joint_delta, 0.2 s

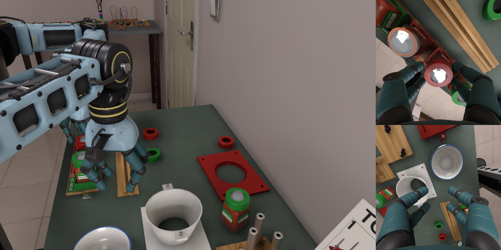R joints 121 74 -108 127 103 -94 -110, 374 -270 189, 0 1 -100, -95 31 0, 35, tips 19 -26 131, 19 25 131, -19 25 131, -19 -25 131. L joints 87 26 -92 131 -94 90 60, 279 28 97, 0 0 -100, 71 -71 -1, 52, tips 19 34 131, 19 -34 131, -19 -34 131, -19 34 131. Torso joints 649. Base. Camera 396 -683 538, 22 83 -51, 97 -25 2

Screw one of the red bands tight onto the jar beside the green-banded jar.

R500500500500500500500501t500500500i500500500m500500500r500500500 L500500500500500500499499t500500500i500500500m500500500r500500500 B500500500
